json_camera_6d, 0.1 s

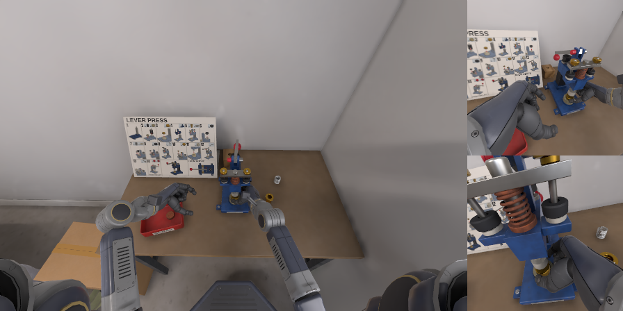R 10 174 772, -68 28 68, 36 -68 64, 20, tips 15 21 124, 16 67 125, 6 45 62, -11 43 56, -22 42 51. L -148 165 628, 64 51 58, -1 75 -66, 40, tips 15 -9 124, 15 -84 125, 6 -43 74, -10 -40 66, -21 -40 59. Base. Head 0 49. Camera 752, 0 -66 -75
{"right": {"position": [0.010, 0.174, 0.772], "rotation": [-0.642, -0.678, -0.360, 0.362, -0.681, 0.636], "gripper": 0.020, "thumb": [0.015, 0.021, 0.124], "index": [0.016, 0.067, 0.125], "middle": [0.006, 0.045, 0.062], "ring": [-0.011, 0.043, 0.056], "little": [-0.022, 0.042, 0.051]}, "left": {"position": [-0.148, 0.165, 0.628], "rotation": [0.767, -0.416, -0.489, -0.009, 0.755, -0.656], "gripper": 0.040, "thumb": [0.015, -0.009, 0.124], "index": [0.015, -0.084, 0.125], "middle": [0.006, -0.043, 0.074], "ring": [-0.010, -0.040, 0.066], "little": [-0.021, -0.040, 0.059]}, "base": [0.000, 0.000, 0.000], "head": [0.001, 0.849]}

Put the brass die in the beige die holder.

{"right": {"position": [0.010, 0.176, 0.773], "rotation": [-0.643, -0.678, -0.356, 0.361, -0.678, 0.640], "gripper": 0.028, "thumb": [0.015, 0.016, 0.124], "index": [0.015, 0.077, 0.125], "middle": [0.006, 0.044, 0.067], "ring": [-0.011, 0.041, 0.060], "little": [-0.022, 0.040, 0.055]}, "left": {"position": [-0.148, 0.165, 0.628], "rotation": [0.767, -0.416, -0.489, -0.009, 0.755, -0.656], "gripper": 0.040, "thumb": [0.015, -0.009, 0.124], "index": [0.015, -0.085, 0.125], "middle": [0.006, -0.043, 0.074], "ring": [-0.010, -0.040, 0.066], "little": [-0.021, -0.040, 0.060]}, "base": [0.000, 0.000, 0.000], "head": [0.001, 0.848]}
